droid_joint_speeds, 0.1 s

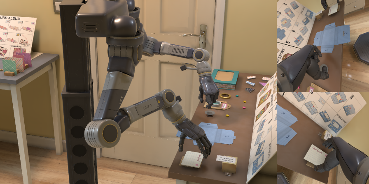R joints -72 -40 37 125 -12 -75 67, 337 -218 52, 2 0 -100, 94 -34 2, 83, tips 15 -2 124, 21 96 125, 4 96 126, -13 96 121, -28 97 106. L joints 60 55 -93 91 77 -65 -46, 445 169 62, -3 9 -99, -30 95 10, 24, tips 16 -20 106, 17 -74 108, 6 -43 74, -10 -40 66, -21 -39 59. Torso joints 630. Base. Camera 100 -1560 857, 2 92 -38, 100 -2 -1

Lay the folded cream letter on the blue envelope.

[0.05, 0.01, -0.15, -0.26, -0.13, 0.24, 0.14, 0.13, 0.000, 0.000, 0.000, 0.000, 0.000, 0.000, 0.000, 0.000, 0.000, 0.000, 0.000, 0.000, 0.000, 0.000, 0.000, 0.00, 0.00, 0.00, 0.00, 0.00, 0.00, 0.00, 0.75, 0.000, 0.000, 0.000, 0.000, 0.000, 0.000, 0.000, 0.000, 0.000, 0.000, 0.000, 0.000, 0.000, 0.000, 0.000, 0.000, 0.000, 0.000, 0.00]
